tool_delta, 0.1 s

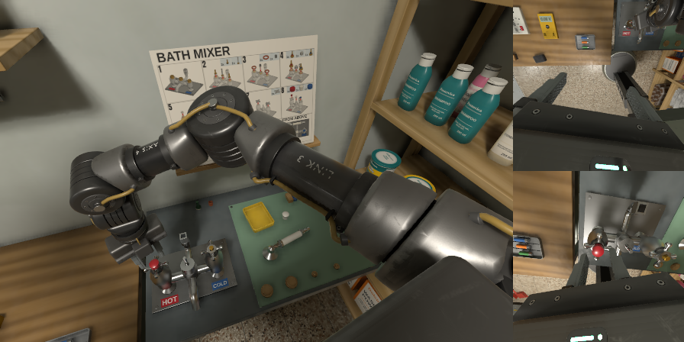R -266 572 287, 0 100 1, 78 -1 63, 37. L -401 230 104, 0 100 0, 100 0 7, 110. Base. Head -27 43. Camera 761, 0 69 73, 100 0 0

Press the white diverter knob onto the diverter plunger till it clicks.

R494526460500500500500 L500501500 B500500500 E501500
